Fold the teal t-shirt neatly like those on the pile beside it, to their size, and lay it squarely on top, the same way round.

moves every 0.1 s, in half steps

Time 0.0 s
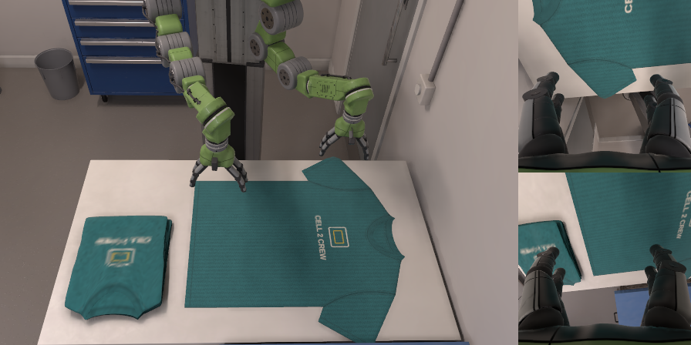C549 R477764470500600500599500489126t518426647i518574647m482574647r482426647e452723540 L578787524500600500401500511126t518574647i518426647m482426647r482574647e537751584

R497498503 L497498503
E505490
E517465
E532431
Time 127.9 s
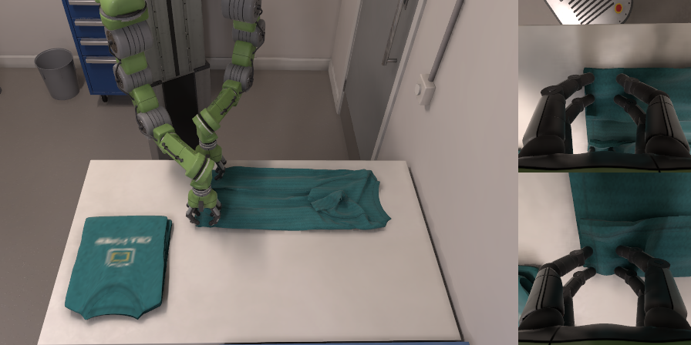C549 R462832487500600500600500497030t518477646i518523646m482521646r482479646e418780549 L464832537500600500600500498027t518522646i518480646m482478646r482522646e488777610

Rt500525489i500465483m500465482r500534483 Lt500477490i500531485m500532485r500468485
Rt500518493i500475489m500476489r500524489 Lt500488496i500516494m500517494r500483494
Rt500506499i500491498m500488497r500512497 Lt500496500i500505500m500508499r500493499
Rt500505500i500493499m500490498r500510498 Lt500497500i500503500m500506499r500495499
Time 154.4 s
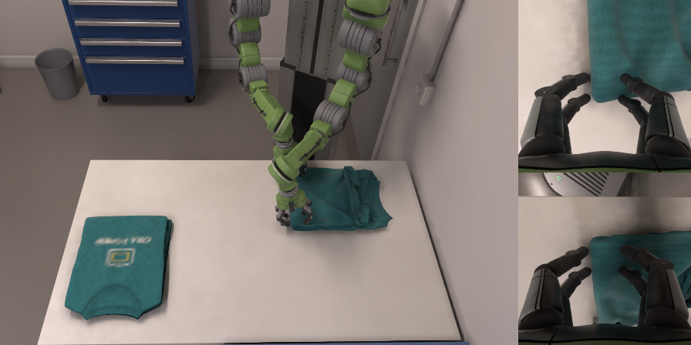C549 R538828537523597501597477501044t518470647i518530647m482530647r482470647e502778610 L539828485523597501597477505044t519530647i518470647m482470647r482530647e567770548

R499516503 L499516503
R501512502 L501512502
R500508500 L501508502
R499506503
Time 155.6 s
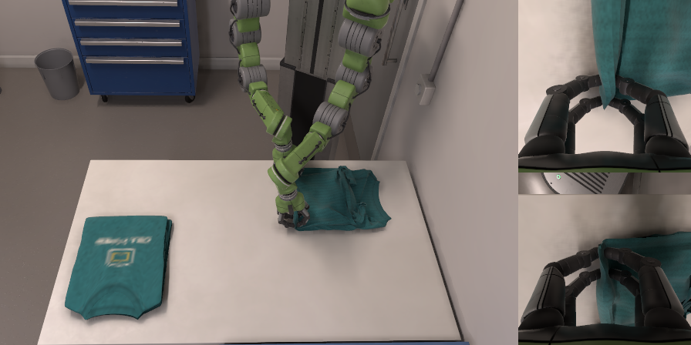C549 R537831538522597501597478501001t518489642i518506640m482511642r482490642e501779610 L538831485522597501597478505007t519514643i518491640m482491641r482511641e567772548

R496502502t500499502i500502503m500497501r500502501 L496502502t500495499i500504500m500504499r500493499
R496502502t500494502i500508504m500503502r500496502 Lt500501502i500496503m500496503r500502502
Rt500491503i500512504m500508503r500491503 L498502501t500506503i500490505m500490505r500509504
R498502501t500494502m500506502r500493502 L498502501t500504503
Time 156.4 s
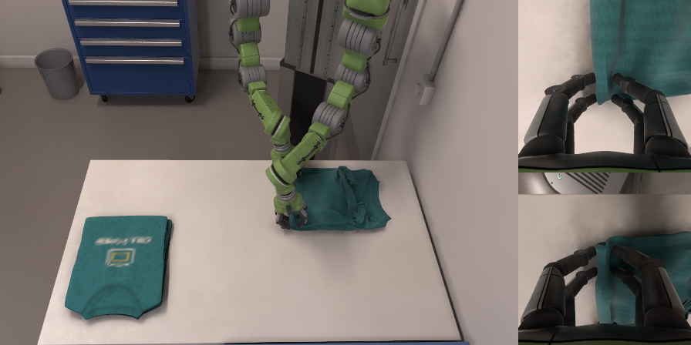C549 R536832537523597501597477501016t518484646i518516646m482517646r482484646e501779611 L537832484522597501597477505019t519518647i518483647m482483647r482517647e566772547

R496502502t500528485i500461476m500460476r500539476 L498502501t500478490i500530484m500530484r500470484
R496502502t500527483i500464474m500459471r500538473 L497502504t500476488i500531482m500530482r500468482
R496502502t500526485i500466476m500460473r500536475 L497504504t500476488i500530482m500528483r500468481
R496502500t500526484i500465475m500460472r500537474 L496504502t500473485i500534478m500532479r500464477
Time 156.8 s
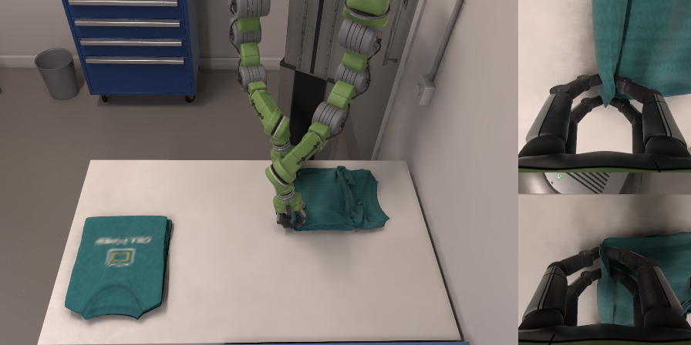C549 R536832537523597501597477501000t518490643i518507642m482511644r482492643e501779611 L537832484523597501597477505005t519512645i518491643m482493643r482511644e566771547

R496504500t500527483i500464474m500459471r500538473 L496504502t500470481i500538472m500537473r500460471
R496504502 Lt500470481i500539471r500459470
R496504502 L496506502m500537473r500458470
R496504502i500463473
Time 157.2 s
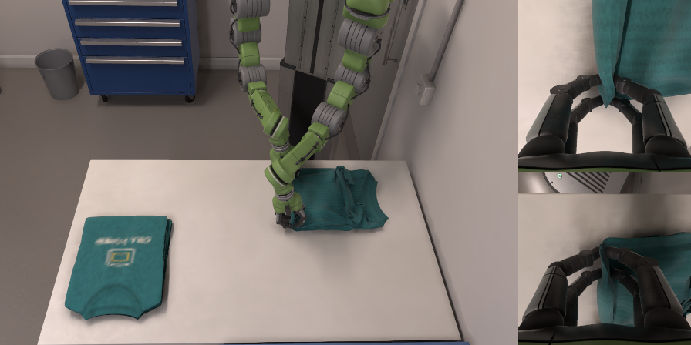C549 R535832537523597501597477501000t518491643i518507642m482511644r482492643e501779611 L536832484523597501597477505004t519511645i518492643m482494642r482511644e566771547

R496504500m500459470
R494504501 L497506504
hold
hold
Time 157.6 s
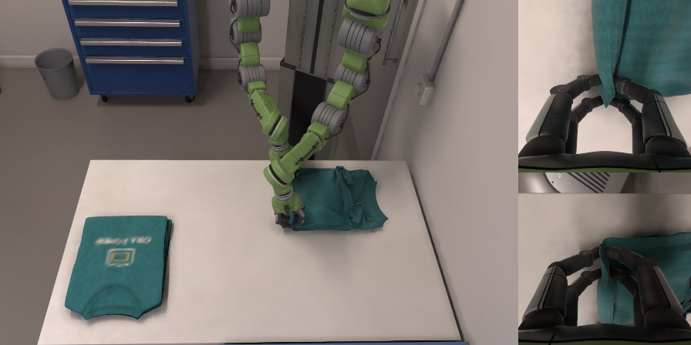C549 R534832537523597500597477501000t518490643i518507642m482511644r482492643e501779611 L535832484523597501597477505004t519511644i518492643m482494642r482511644e565771547

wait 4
R501502502500498500500 L501504502500502500500
R501500502 L504502503500506500500
R505496502 L506496503
R508490502 L510492501501502502500
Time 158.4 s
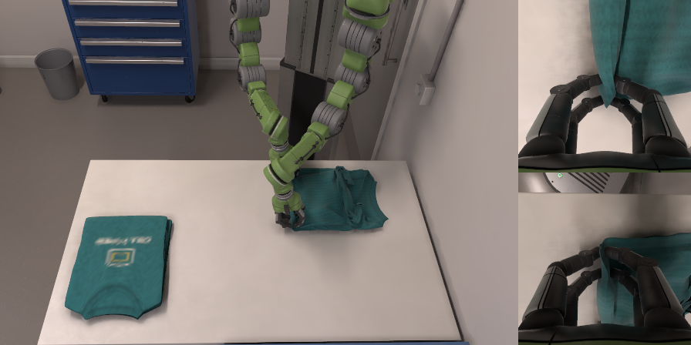C549 R535832537523597500597477502000t518490643i518507642m482511644r482492643e501779611 L536831484523597500597477502004t519511644i518492643m482494642r482511644e566771547

R513482502499500503500 L514486501
R517478502 L517478502t499470481m500537472
R522474502 L520472503499500503500
R523468504501500502500 L523470504
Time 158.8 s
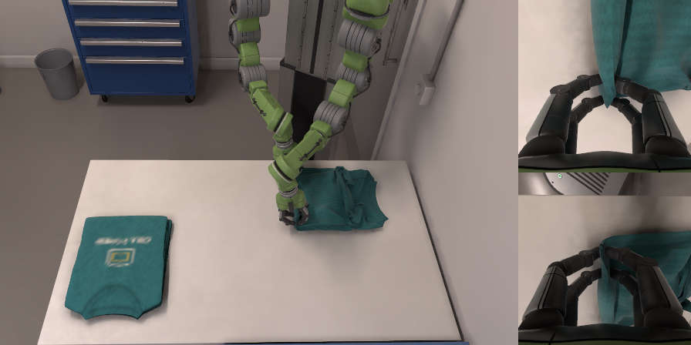C549 R538827537522598500598478502000t518490643i518506642m482511644r482492643e502778610 L539827484522598500598478502004t518511644i518492643m482494643r482511644e568770549

R524464503500498504500 L526464502499500503500t500470481
R526462502500498504500 L528460501500498504500i500539471
R528458501500498504500 L528458501500498504500
R527454499500500504500 L530454500500500504500
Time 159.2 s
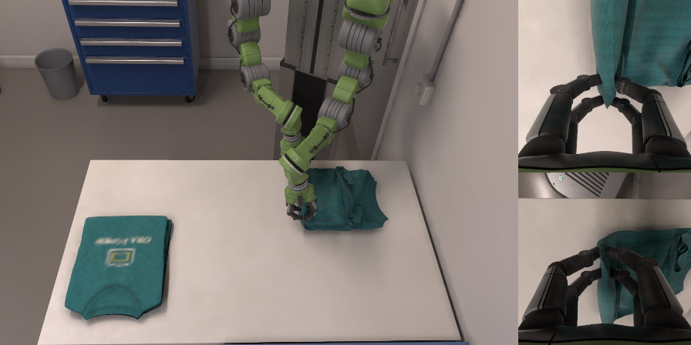C549 R543819538519598501598481503000t518490643i518506642m482511644r482492643e504775607 L545819484518598500598482503004t519511644i518492643m482494643r482511644e571768551

R527450499501498506500 L530450500501500506500
R527446499499498507500 L530446500501498506500
R522444499500498509500 L524444498499498507500
R517444498500498509500 L519444497500498509500
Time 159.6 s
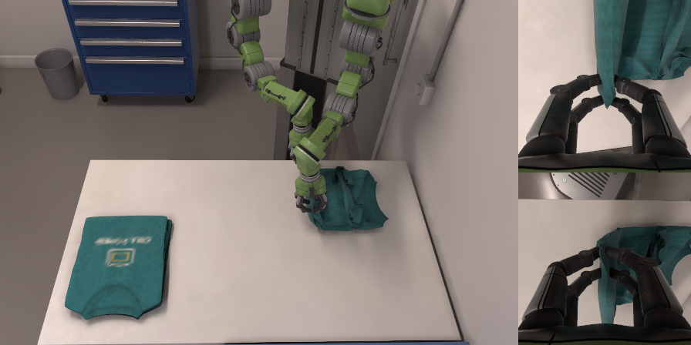C549 R548808537513599501599487504000t518490643i518506642m482510644r482491643e508770602 L550808484513599500599487504004t519511644i518492643m482493643r482511644e574764552

R509444495499498510500e510480485 L513446495500498509500e507462496
R502446492500496512500 L511446494500496509500
R497448486501492513500r500539472 L509446488500492512500
R494450481500490516500 L513448482499490514500
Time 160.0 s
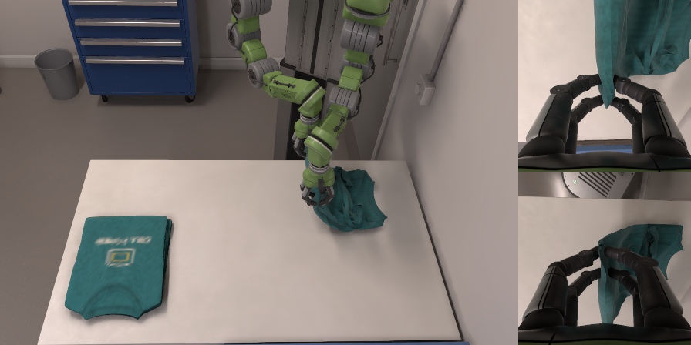C549 R549797535505600501600495507000t518490643i518506642m482510644r482491643e511762597 L553797482505600500600495507003t519511644i518492643m482493643r482511644e576757551

R490448474498486517500 L513448474498488517500
R488448466496484518500 L518450470499484519500
R485450460496482518500 L520452466497482520500
R484452459497480520500r500539471 L521450463496480518500
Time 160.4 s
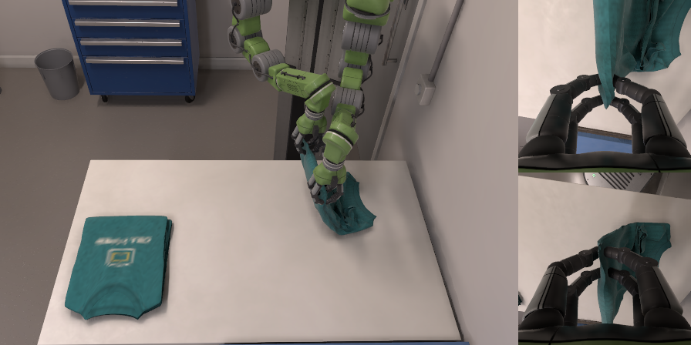C549 R547788528494600499598506516000t518490643i518506642m482510644r482491643e515749591 L556788476494600499598506516003t518511644i518492643m482493643r482510644e578753546

R483452457494478519500 L519450464494478519500m500538471
R485452456493478520500 L520452466494478519500
R483452457492480518500e512478484 L519454469493480517500e515486478
R484454459493480515500t500528482m500460471 L519452472493480517500i500540470
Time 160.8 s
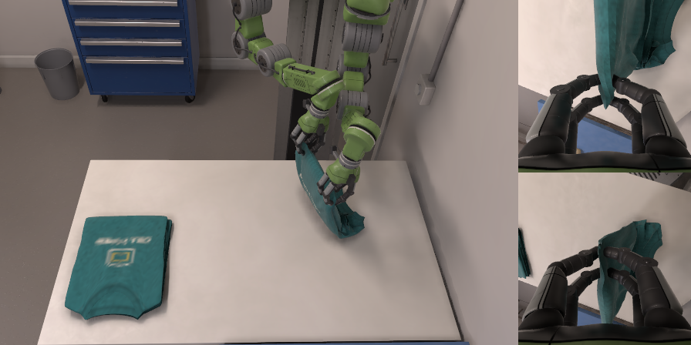C549 R543777517479598493592522532000t519490644i518506642m482510643r482491643e519740585 L560777467479598493592522532003t518510644i518491644m482493643r482510644e581750540

R481456458493480515500 L515454473493480515500
R477456458493480515500 L512456473493480515500
R474456457492480514500e505490488 L508456473492480514500e510492481
R471456456492480514500 L503456473492480514500e509490484
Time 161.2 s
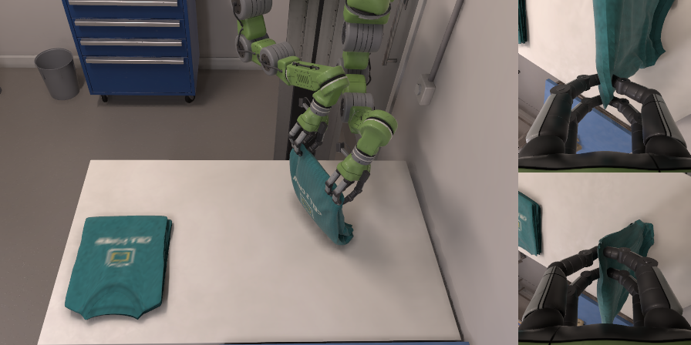C549 R538767507471594485584533544000t519490644i518506642m482509643r482491644e521735580 L563768460470594485584533544003t518510644i518491644m482493643r482510644e583748536

R466458455492480514500 L498456476492480514500e507494483
R464458456491478512500e495474487 L495458475492478514500e505500479
R463460454491478512500e492476490 L494458476491478512500
R462458455489480513500 L492458477491478512500
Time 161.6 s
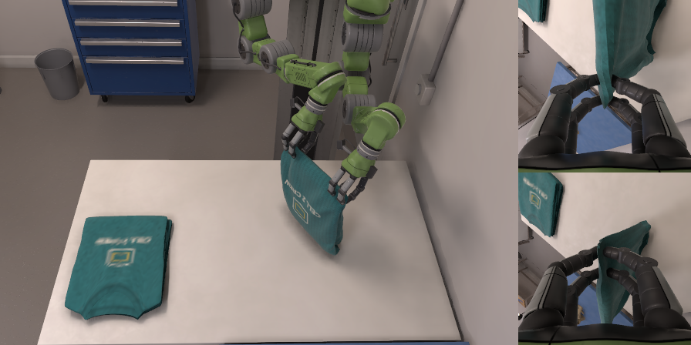C549 R532760498466591476574542553000t519490644i518506642m482509643r482491644e520730577 L562760454465591476574542552003t518510644i518491644m482493643r482510644e584748532

R460460456490480510500r500540470 L491458480491480512500
R461456458489480508500 L489456481490480510500
R462456459490480510500 L487456484491480509500
R464454463490480510500 L486454487491482509500
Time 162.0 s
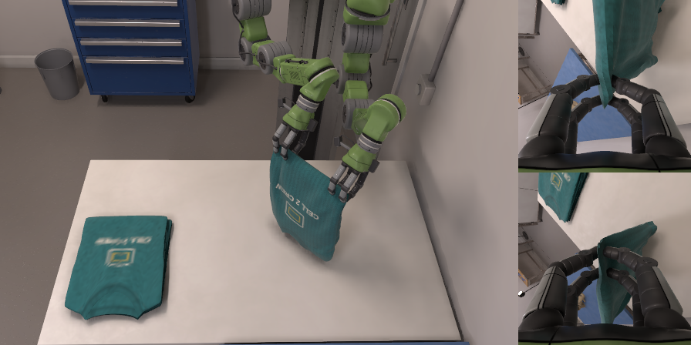C549 R522750486463586464561551560000t519490644i518506642m482509643r482491644e518729573 L560750449463585464560552560003t517510644i518491644m482492644r482509644e584748529

R464452463490482508500 L486452487490482508500
R463454466490482508500 L483454489490482508500
R461454467489482506500 L481452490490484508500m500539470
R460456469491484505500 L479454491492484507500
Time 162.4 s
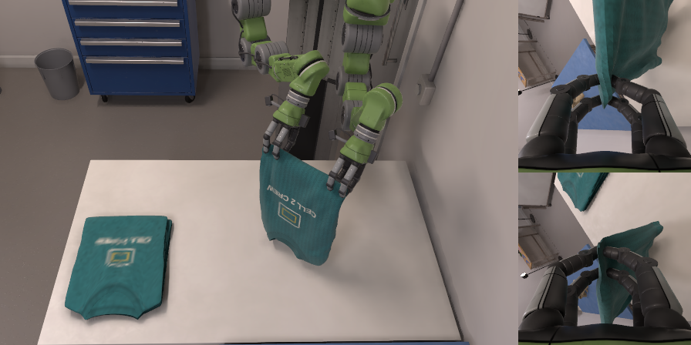C549 R515741477464581454550558564000t519490644i518506642m482509643r482490644e515727570 L557741445464581454550559564003t517510644i518491644m482492644r482509644e582747525

R462458473491486505500 L478456494494486506500
R466460475491488505500 L481460494493486504500
R470462478493488504500 L482464496493488504500
R472466481495488503500 L482466496493490504500
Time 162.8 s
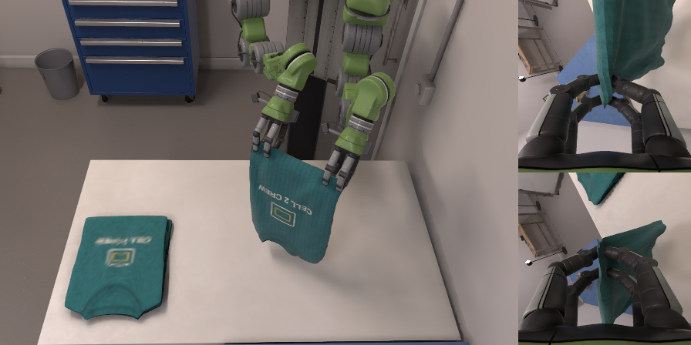C549 R508732471466578447542563566000t519490644i518505642m482509643r482490644e512725568 L552732443466578447542563566003t517510644i518491644m482492644r482509644e579745523

R473470485495490503500 L483470498495490503500
R477472487495492503500 L482472501495492503500
R479476491495494503500 L485474501496492502500
R483480493496494502500 L488478502496494502500
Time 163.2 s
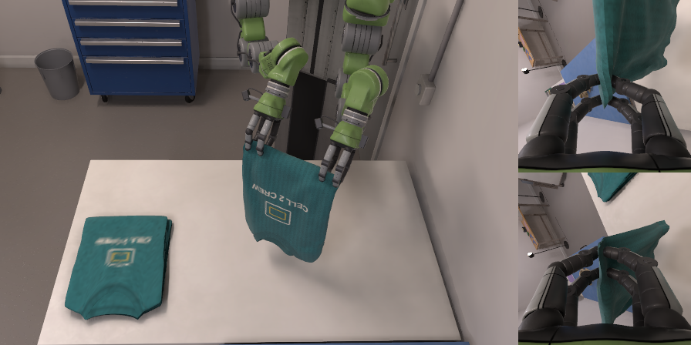C549 R503727467468576443537565566000t519490644i518505642m482509643r482490644e510723566 L549727441468575442537566566003t517510644i518491644m482492644r482509644e576742521

R485484494496494502500 L492482502496496502500
R489486497 L492486502498496501500
R493490499497498499500
R496494500 L496492502
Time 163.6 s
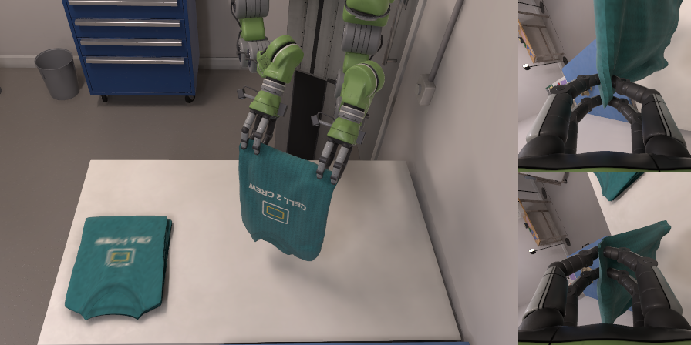C549 R500724465469575441534567566000t519490644i518505642m482508643r482490644e508722565 L547724441470575441535567566003t517510644i518491644m482492644r482509644e575741521

R496496502
hold
L498498505
hold
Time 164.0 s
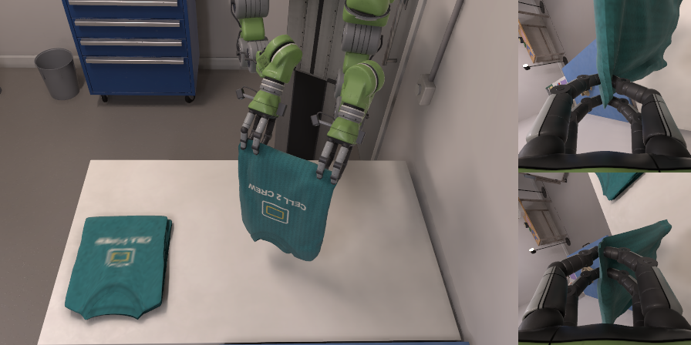C549 R500724465470575441535567566000t519490644i518505642m482508643r482490644e508722565 L547724441470575441535567566003t517510644i518491644m482492644r482509644e574741521

hold
hold
R498498505
L498496505
